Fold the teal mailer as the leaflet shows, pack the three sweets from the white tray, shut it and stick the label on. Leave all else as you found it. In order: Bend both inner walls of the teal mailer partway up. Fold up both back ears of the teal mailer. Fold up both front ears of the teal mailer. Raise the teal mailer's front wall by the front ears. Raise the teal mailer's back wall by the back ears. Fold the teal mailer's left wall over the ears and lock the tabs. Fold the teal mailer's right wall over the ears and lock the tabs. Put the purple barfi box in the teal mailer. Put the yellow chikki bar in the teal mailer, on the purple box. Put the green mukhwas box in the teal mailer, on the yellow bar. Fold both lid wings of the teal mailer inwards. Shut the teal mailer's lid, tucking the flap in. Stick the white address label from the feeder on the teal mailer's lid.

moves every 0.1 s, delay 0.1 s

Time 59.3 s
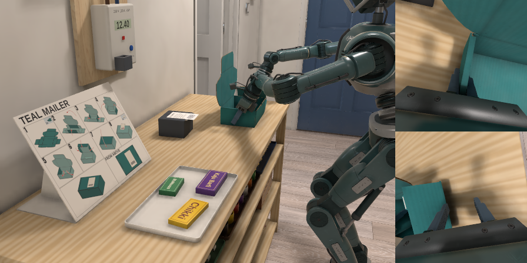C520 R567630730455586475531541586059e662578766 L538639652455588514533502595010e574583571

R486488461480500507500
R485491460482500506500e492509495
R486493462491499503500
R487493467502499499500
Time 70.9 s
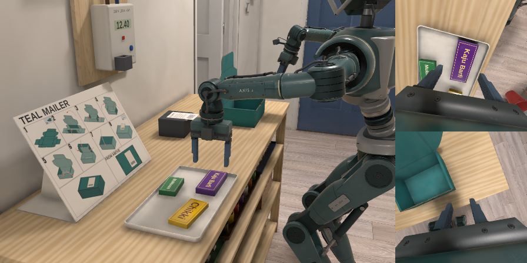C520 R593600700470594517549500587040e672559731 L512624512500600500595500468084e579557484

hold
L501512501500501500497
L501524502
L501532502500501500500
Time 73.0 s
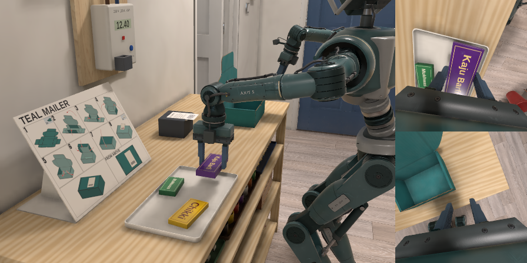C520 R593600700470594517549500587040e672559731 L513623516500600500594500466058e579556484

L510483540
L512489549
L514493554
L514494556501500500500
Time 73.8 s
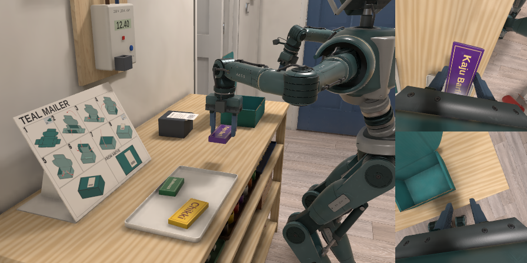C520 R593600700470594517549500587040e672559731 L523616555500600500594500466058e566561492

L515493556501500500500e468506533
L515494555e469509536
L515494556e469507541
L514494555e471503544
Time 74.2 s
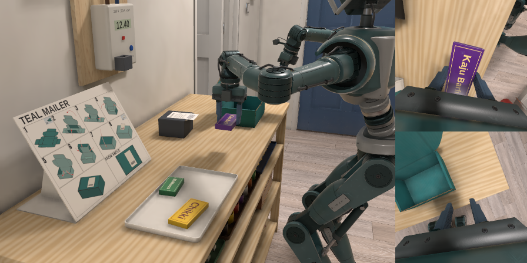C520 R593600700470594517549500587040e672559731 L529613578500600500594500466058e552564505

L515494556
L515494556
L515495556
L514497555501499500500
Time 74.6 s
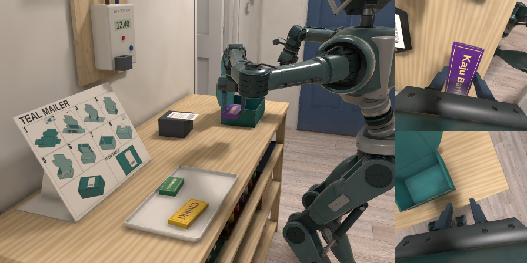C520 R593600700470594517549500587040e672559731 L535611604500600500594500466058e539566531

L515499555
L515500555
L515501555
L515502555e501498553
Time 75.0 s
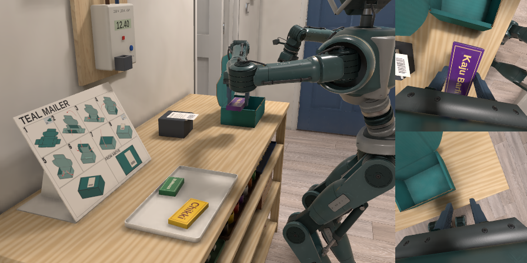C520 R593600700470594517549500587040e672559731 L540611624500600500594500467058e536567548

L515504555
L515505555
L515506555
L515507555
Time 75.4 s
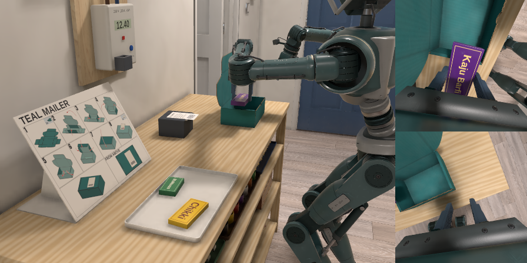C520 R593600700470594517549500587040e672559731 L546612647500600500595500467058e538567572

L515507554500501499500
L514507553
L512506545
L509504535501500501500
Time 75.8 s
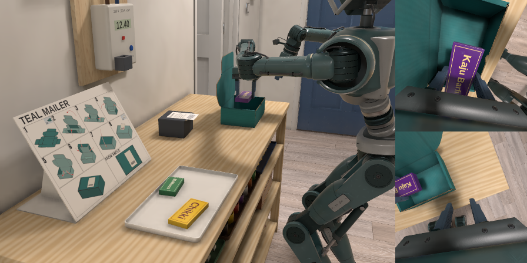C520 R593600700470594517549500587040e672559731 L552616672501600499594499467058e550567598

L504502520
hold
hold
hold
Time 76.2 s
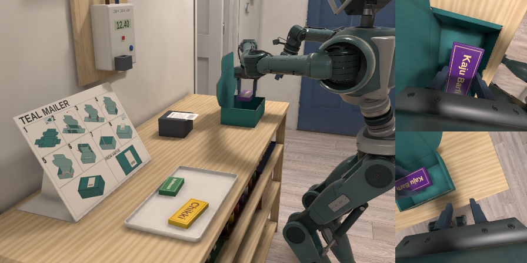C520 R593600700470594517549500587040e672559731 L553616677500600500594500467058e553567603

hold
hold
L500512500e500503499
L500526500e501510499
L500535500e502516498
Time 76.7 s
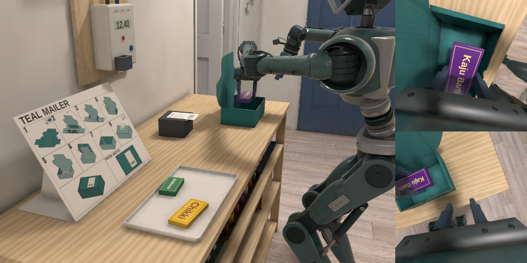C520 R593600700470594517549500587040e672559731 L553619677500600500594500467058e553567603

L501538500e504519500
L501539500e505519500
L500536501
L500526501
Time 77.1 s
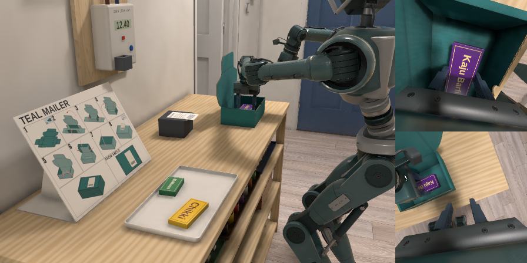C520 R593601700470594517549500587040e672559731 L553637677500600500594500467058e555577603

L500515500
L500506499
L500503499
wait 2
L500500500
hold
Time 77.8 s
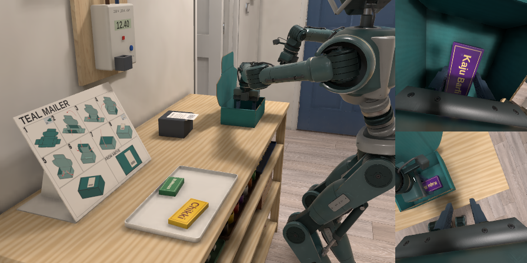C520 R593600700470594517549500587040e672559731 L553641677500600500594500467058e556578603

hold
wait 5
L500500500500500500523
hold
hold
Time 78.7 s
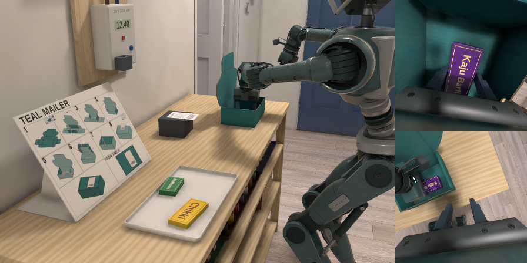C520 R593600700470594517549500587040e672559731 L553641677500600500594500467072e556578603

hold
hold
hold
L500497500
L500486500
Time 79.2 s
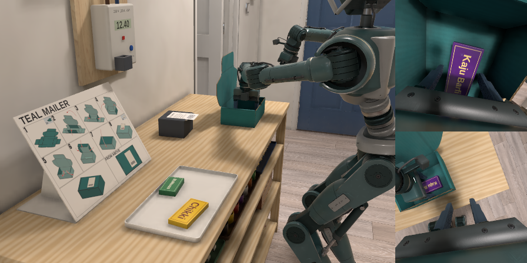C520 R593600700470594517549500587040e672559731 L553640677500600500594500467081e556578603

L500473500
L500461500
L500454499
L499453496
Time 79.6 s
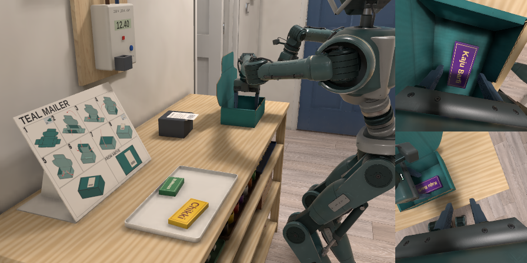C520 R593600700470594517549500587040e672559731 L553625677500600500594500467081e554571603

L497458489
L492471475e481485477
L489483460500501500500
L486493450
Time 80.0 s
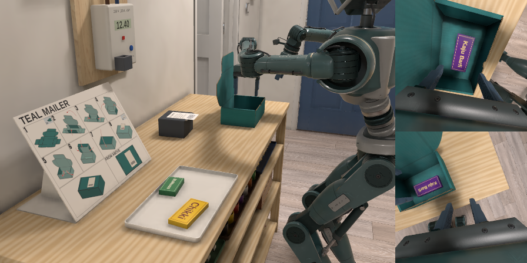C520 R593601700470594517549500587040e672559731 L552613670499600500594501467081e549566598

L485496445500501499500
L484498443499501499500
L484497444
L484498444499502500500e488500446
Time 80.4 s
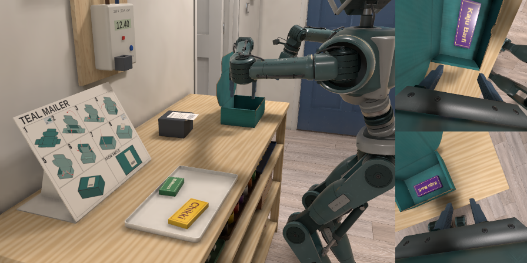C520 R593600700470594517549500587040e672559731 L546611647500600501594500465081e539567577

L484498443e492499444
L484499443e496498443
L484500444500501499500
L484500444
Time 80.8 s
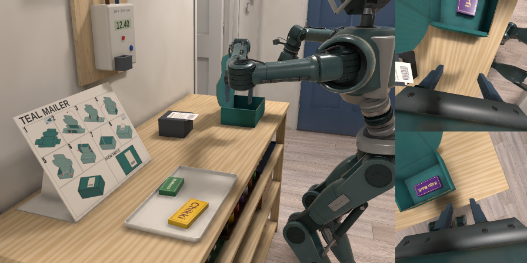C520 R593601700470594517549500587040e672559731 L540610624500600501593501464081e536567553

L483500443499501500500
L483501444
L483502444499501500500
L483502444
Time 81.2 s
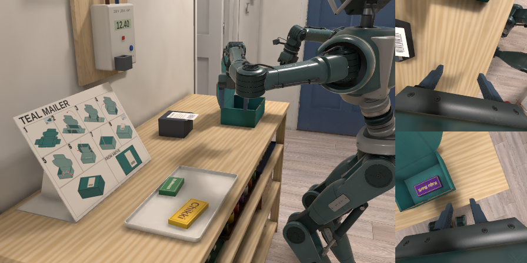C520 R593600700470594517549500587040e672559731 L532610597500600501593500462081e541566524

L483502443499501500500
L483502444499501500500
L483502445
L483502444499501500500
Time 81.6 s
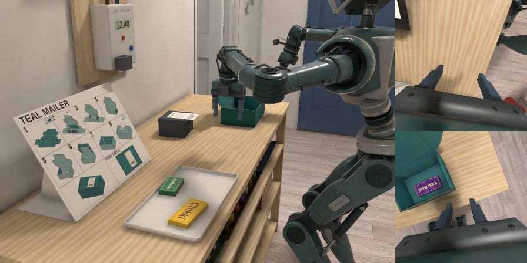C520 R593600700470594517549500587040e672559731 L526611574500600500592500461081e553564505

L483502444
L483502444500501500500
L483501444
L483501444499501500500
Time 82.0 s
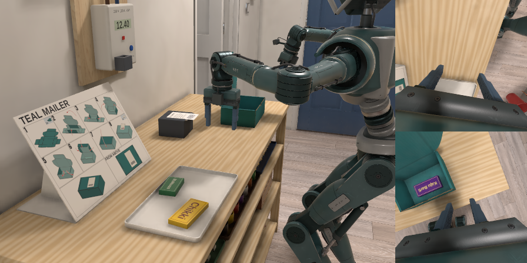C520 R593600700470594517549500587040e672559731 L519611550500600501591500460081e565561492

L484502444
L484502444
L484502443500501501500
L483502444
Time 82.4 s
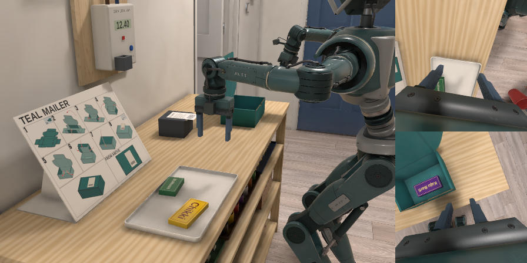C520 R593600700470594517549500587040e672559731 L514612530500600500591500459081e573558487

L483502444499501500500
L483502445e506501496
L484502444499501500500e502503497
L484502444
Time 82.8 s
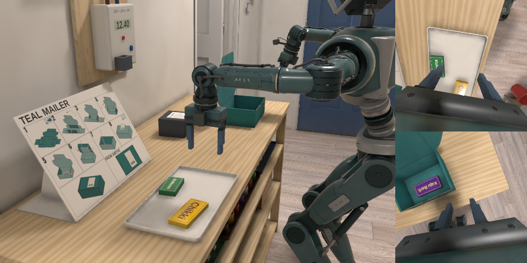C520 R593601700470594517549500587040e672559731 L506613504500600500590500457081e578557485

L484502444
L483502445499501500500
L484503447
L486509453
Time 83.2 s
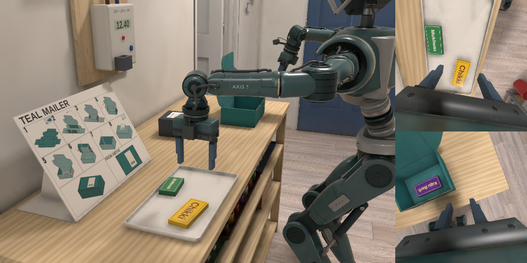C520 R593600700470594517549500587040e672559731 L500614481500600500590500456081e574558487

L489516463
L493524480499501500500
L497527493
L499518499
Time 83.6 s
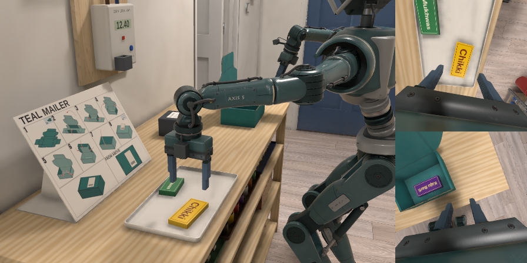C520 R593600700470594517549500587040e672559731 L497622470500600500590500456081e568561490

L499507500
hold
L500500501
hold
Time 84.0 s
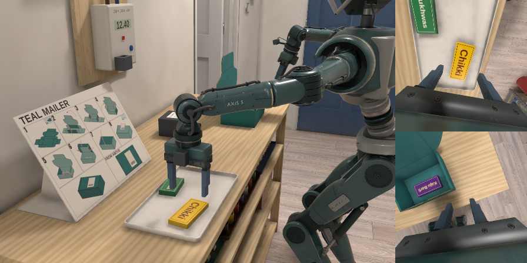C520 R593600700470594517549500587040e672559731 L496624470500600500590500456081e568561491

hold
L500512501500501500497
L500525503500502500497
L500532503
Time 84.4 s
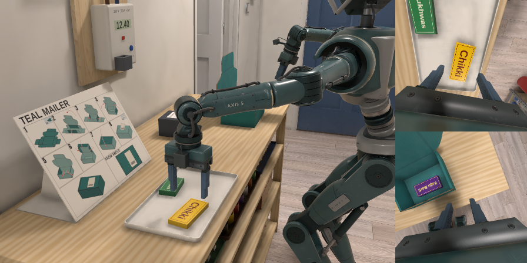C520 R593600700470594517549500587040e672559731 L497627470500600499589500455078e568561490

L500531502
L501526501
L501519500
L500510500
